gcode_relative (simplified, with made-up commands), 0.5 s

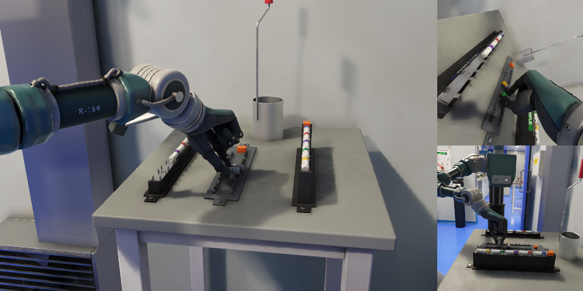R 603 -33 912, 45 5 -89, 17 97 14, 0, tips 15 36 124, 16 57 126, 7 44 68, -10 40 61, -21 40 55. Base. Camera 626 -780 1214, -4 94 -33, 100 4 -3

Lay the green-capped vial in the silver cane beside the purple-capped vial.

G91 G1 X-18.4 Y4.4 Z24.6 A-0.1 B-0.3 C-17.0 S0.0
